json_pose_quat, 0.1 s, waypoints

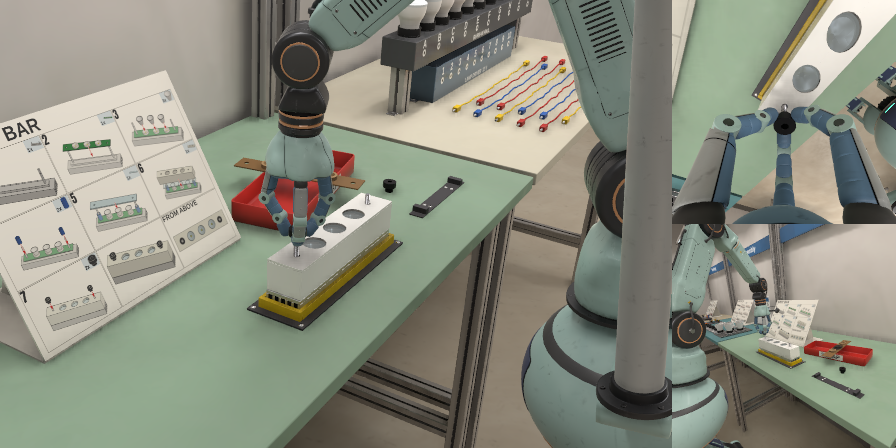R 381 150 124, 1 -1 -100, -100 -9 -1, 19, tips 0 -16 146, 15 9 146, -16 9 146. Base. Camera -145 1024 647, 42 -79 -45, -87 -49 5
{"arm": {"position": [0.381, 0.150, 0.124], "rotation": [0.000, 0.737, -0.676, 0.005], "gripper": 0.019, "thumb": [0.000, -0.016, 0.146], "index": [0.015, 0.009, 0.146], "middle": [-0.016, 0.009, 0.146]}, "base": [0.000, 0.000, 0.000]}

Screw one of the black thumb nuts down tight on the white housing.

{"arm": {"position": [0.382, 0.148, 0.122], "rotation": [-0.003, 0.740, -0.673, 0.004], "gripper": 0.004, "thumb": [0.000, -0.004, 0.140], "index": [0.001, 0.001, 0.138], "middle": [0.001, -0.001, 0.137]}}
